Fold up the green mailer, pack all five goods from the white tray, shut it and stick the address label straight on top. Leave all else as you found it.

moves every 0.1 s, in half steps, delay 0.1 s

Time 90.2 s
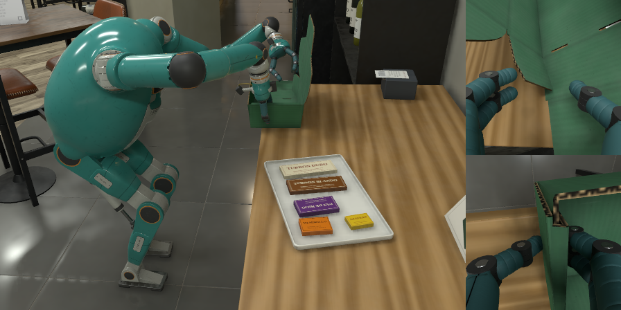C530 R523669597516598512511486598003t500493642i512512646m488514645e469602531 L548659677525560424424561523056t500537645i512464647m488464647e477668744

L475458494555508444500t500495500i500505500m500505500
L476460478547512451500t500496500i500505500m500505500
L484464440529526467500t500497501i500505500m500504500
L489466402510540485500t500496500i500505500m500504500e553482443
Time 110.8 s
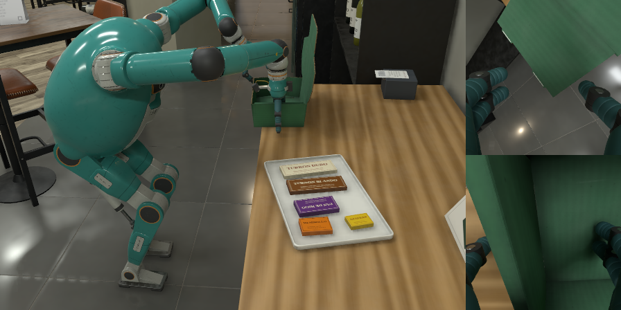C530 R533673601504600499512501599110t500436645i512564646m488563647e481604548 L525670697555583507434549442080t500549646i512452647m488452647e474604762

Ri500496502 L542516501479514473500t500511499i500491499m500491499
L518460502484506498500t500502499i500499499m500499499
L507428496486506514500t500500499i500497500m500497500
L504426485481512521500t500494500i500501500m500502500
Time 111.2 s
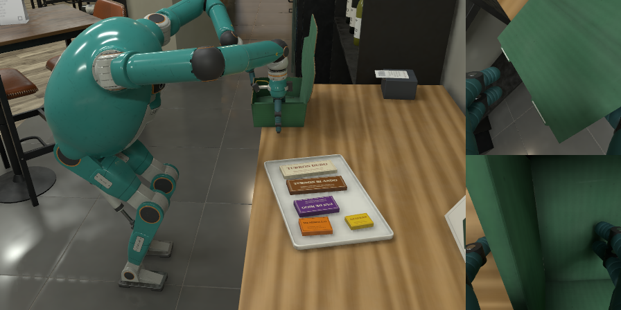C530 R533673601504600499512501599110t500436645i512563646m488563647e481604547 L533673696568573493439552440098t500560645i512445647m488445646e470607766

L502434470480522514500t500492500i500502500m500503500
L499442456480530503500t500489501i500506501m500507501
L494452448483538488500t500484501i500510501m500511501
L490462440483542474500t500480499i500515500m500515500
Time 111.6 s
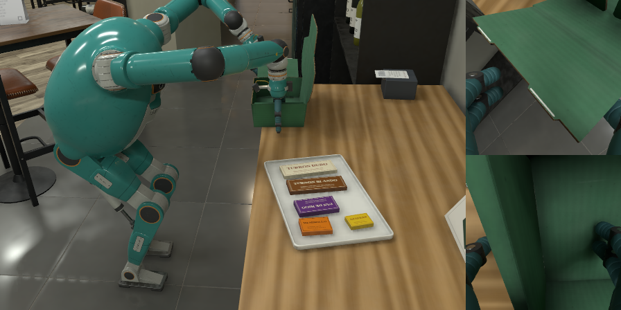C530 R533673601504600499512501599110t500436645i512564647m488563647e481604547 L533659690559576474426538444087t500552645i512447647m488448646e463602769

L487478440489548466500t500482498i500514499m500514499
L488492445501554460500t500483497i500515499m500514499
L491504448508558456500t500506501i500502500m500501500
L492510449513562454500t500508501i500501500m500500501
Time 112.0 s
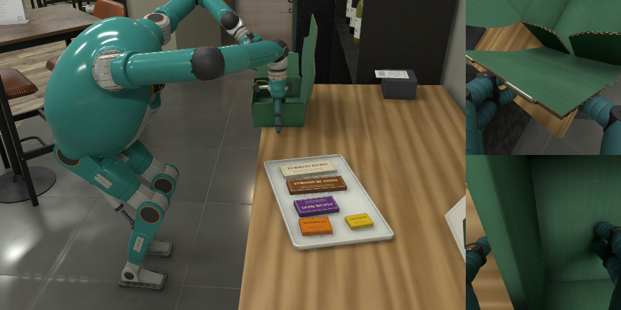C530 R533673601504600499512501599110t500436645i512564647m488563647e481604547 L530653677561559448422554469049t500530644i512463647m488464646e460602771

L495506446522562457500t500510501i500497500m500496500e526500486
L495500441532560461500
L496496453526542472500
Lm500499500
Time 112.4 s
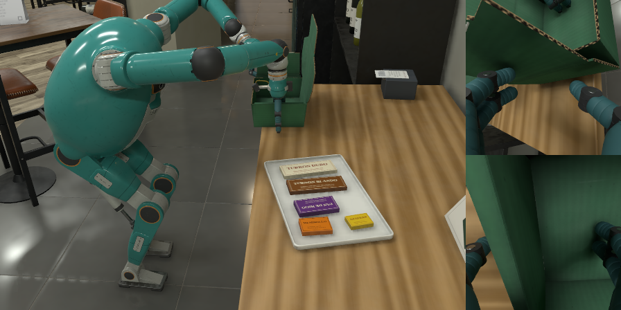C530 R533673601504600499512501599110t500436645i512563647m488563647e481604548 L528653664550551430439578512059t500538645i512462647m488463647e465603768

L503502497503504497500
L501502499
Lt500502500i500498499m500498500
L502502493511508500500t500503500i500497500m500497500
